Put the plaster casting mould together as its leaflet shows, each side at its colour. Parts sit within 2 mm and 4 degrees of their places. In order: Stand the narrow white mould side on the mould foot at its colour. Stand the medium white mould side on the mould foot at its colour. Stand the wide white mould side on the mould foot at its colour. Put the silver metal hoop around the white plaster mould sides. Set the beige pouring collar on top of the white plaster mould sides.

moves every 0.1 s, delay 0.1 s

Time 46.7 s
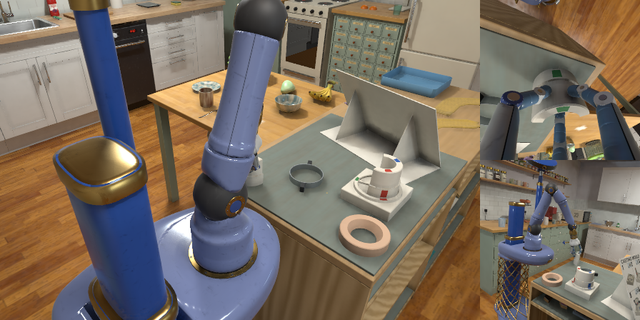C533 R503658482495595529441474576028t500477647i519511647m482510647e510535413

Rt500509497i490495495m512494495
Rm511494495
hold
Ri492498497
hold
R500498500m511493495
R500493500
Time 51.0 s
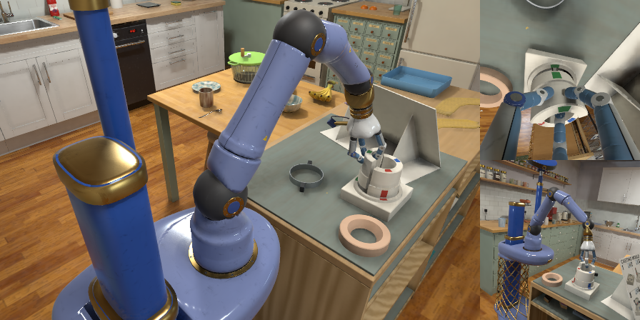C533 R594644471528596505582473550022t500480646i515509646m483510647e529543416

R502508498
R500506499
R500505499t499507497i493501498m517489490
R500505500
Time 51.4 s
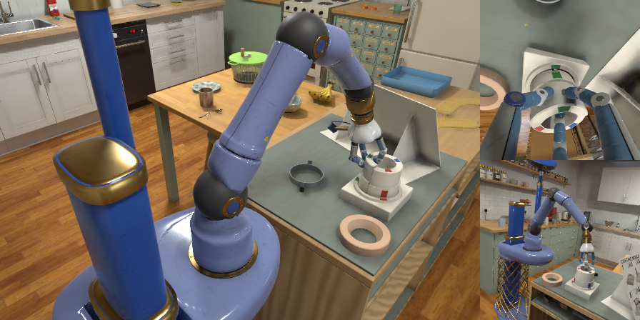C533 R595647470528596506581473551022t500480646i515509646m483510647e530544416

R500504500
hold
R500501500
R500501500
hold
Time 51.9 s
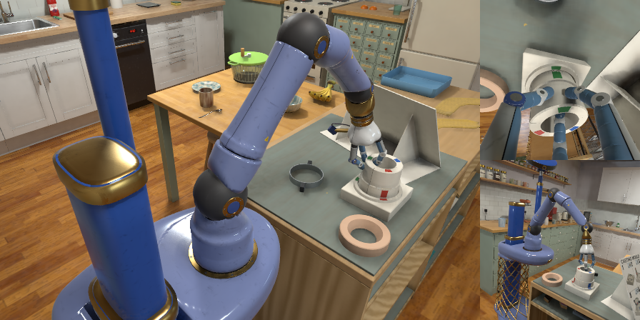C533 R595648470528596506581473551024t500479646i515509646m481510647e530544417

hold
Rt500504499i497501499m509494496
R500500500t500499500i500499500m501500500
Ri501500500m499500500
Rt500498500i502501500m499501500
Rt500498500i502502500m499501499
Rt500497500i503502500m498501499
Rt500490500i509505500m491505499
Rt500488501i511506501m491505500
Rt500492501
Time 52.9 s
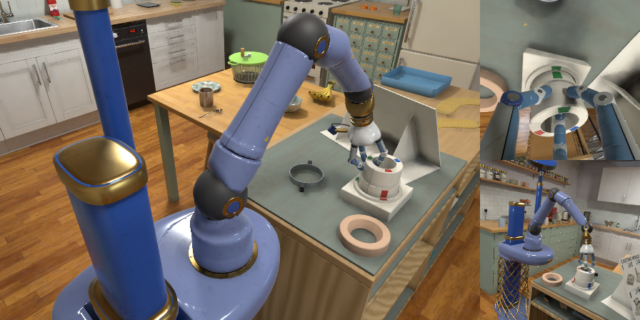C533 R595648470528596506581473551032t500475646i519511646m478512647e530544417

hold
R500498500
R499490500i501501500
R496481501t500498500i503502500m498501500
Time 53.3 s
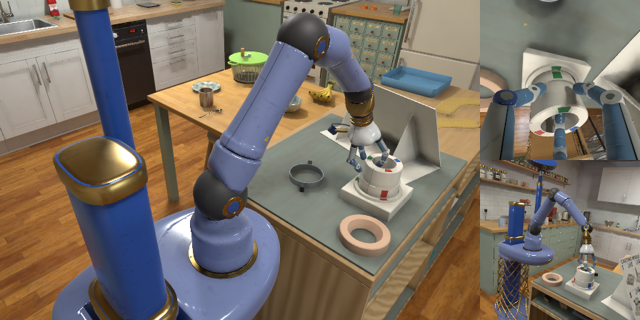C533 R595648470528596506581473551049t500467647i528516647m472516647e530544417

R484475505502504500500t500492500i507504500m493504500
R470474511505510502500t500487500i512507500m489507500
R456482516508519505500t500483500i515509500m485509500
R450494520510526508500t500482500i516509500m484509500
